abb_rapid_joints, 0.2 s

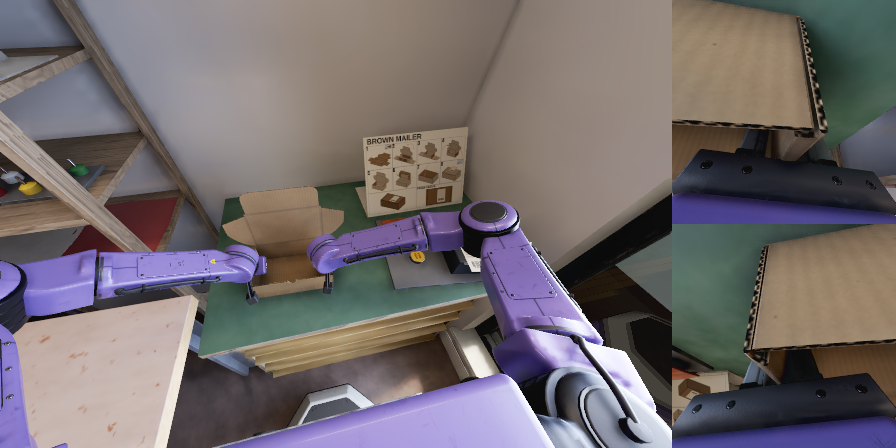R joints 86 27 70 104 -106 -87 115, 528 -74 33, 50 -10 -86, 3 99 -10, 23. L joints 102 36 49 109 -110 -63 103, 540 167 27, 48 6 -87, 4 99 10, 34. Torso joints 830. Base. Head -11 49. Camera 123 -16 664, 65 -13 -75, -20 -98 0
T_ROB_R: MoveAbsJ [85.6,26.9,69.7,103.5,-106.4,-86.5,115.3], vmax, fine, tool0;
T_ROB_R: g_MoveTo 22.5;
T_ROB_L: MoveAbsJ [102.1,36.4,49.4,108.6,-109.6,-63.1,103.1], vmax, fine, tool0;
T_ROB_L: g_MoveTo 34.1;
Set_torso [830.0];
Set_base [0.0,0.0,0.0];
Set_head [-11.4,48.7];

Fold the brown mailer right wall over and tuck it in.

T_ROB_R: MoveAbsJ [84.4,26.1,68.6,101.3,-107.8,-85.0,114.7], vmax, fine, tool0;
T_ROB_R: g_MoveTo 21.7;
T_ROB_L: MoveAbsJ [100.8,36.1,49.0,107.9,-112.8,-62.6,104.8], vmax, fine, tool0;
Set_torso [828.9];
